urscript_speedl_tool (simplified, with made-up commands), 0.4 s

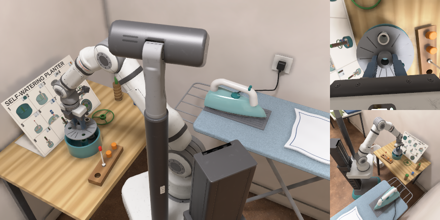R -383 972 983, 5 100 7, 86 -1 -50, 33. Base. Camera 1107, -1 67 74, 100 1 0

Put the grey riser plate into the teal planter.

speedl(in_tool([-0.007, 0.000, 0.090, 0.00, 0.00, -0.01]), a=5)
rq_move(255)
set_base([0.000, 0.000, 0.000])
